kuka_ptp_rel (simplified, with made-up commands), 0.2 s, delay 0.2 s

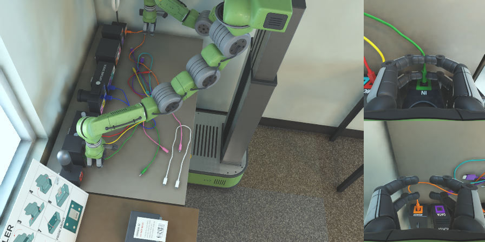R joints 11 -13 41 87 115 154 13, 443 -267 75, 1 0 -100, 0 100 0, 18, tips 19 -17 131, 18 17 130, -18 17 131, -18 -18 130. L joints 33 31 15 48 142 115 19, 532 495 20, 0 -1 -100, -1 100 -1, 0, tips 19 5 129, 18 -5 129, -18 -10 129, -18 10 129. Torso joints 695. Base. Camera 207 1142 1337, 0 -57 -82, -99 -11 8

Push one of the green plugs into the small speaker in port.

R: PTP_REL {A1 0.05, A2 -0.12, A3 0.09, A4 0.07, A5 -0.03, A6 0.04, A7 -0.09}
R: GRIP(18.1)
L: PTP_REL {A1 0.03, A2 0.08, A3 0.01, A4 -0.05, A5 -0.01, A6 0.04, A7 -0.05}
